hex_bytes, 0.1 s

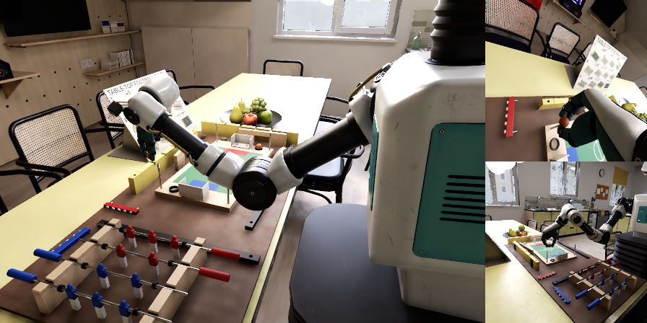R -261 378 805, 0 100 0, -54 0 84, 15, tips 15 32 124, 24 61 125, 6 62 125, -10 43 56, -22 42 51. Base. Camera 1286, 0 45 90, 100 0 0

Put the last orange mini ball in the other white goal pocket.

77F7F082D7FC80797BFF0800800800800800800800800800800800800800800800800800800
